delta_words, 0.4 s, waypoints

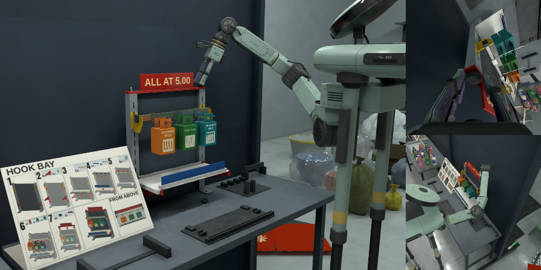R -5 102 1693, -42 90 -9, 22 0 -98, 37. Base. Camera 575, 0 19 98, 100 0 0

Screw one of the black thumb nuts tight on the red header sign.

R left 1 up 1 tipaway 0 close 17 B500500500
